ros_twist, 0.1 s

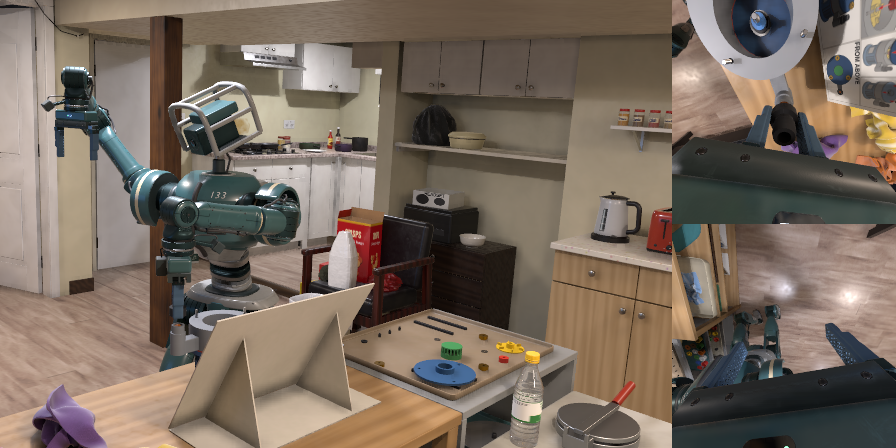R 297 -292 467, 0 0 -100, 0 -100 0, 110. L 610 285 201, 1 0 -100, 77 63 0, 34. Base. Camera 1741 1121 652, -90 -39 -18, -40 91 5

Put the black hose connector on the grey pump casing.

right_twist: {linear: {x: 0.000, y: 0.000, z: 0.000}, angular: {x: 0.00, y: 0.00, z: 0.00}}
right_gripper: {position: 0.110}
left_twist: {linear: {x: 0.002, y: 0.001, z: -0.039}, angular: {x: 0.00, y: 0.00, z: 0.00}}
left_gripper: {position: 0.024}
cmd_vel: {linear: {x: 0.000, y: 0.000}, angular: {z: 0.00}}
